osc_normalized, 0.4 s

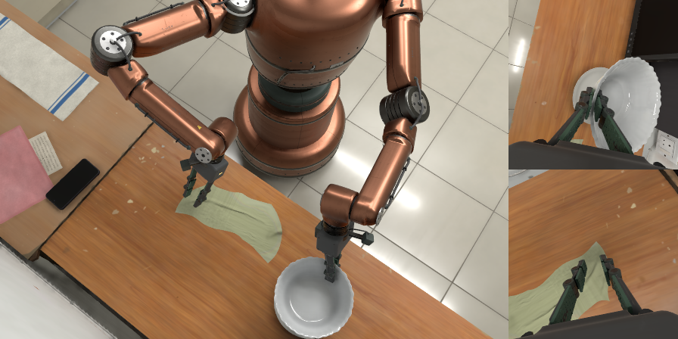R 551 -435 800, 30 -40 -87, -80 -60 0, 33. L 852 -83 867, 48 -3 -88, 63 -68 37, 6. Camera 1066 -331 2257, -36 6 -93, 15 99 0

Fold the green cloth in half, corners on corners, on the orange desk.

[-0.110, 0.020, -0.124, 0.020, 0.005, -0.062, 0.52, -0.034, -0.001, -0.249, 0.009, 0.048, 0.027, 0.99]
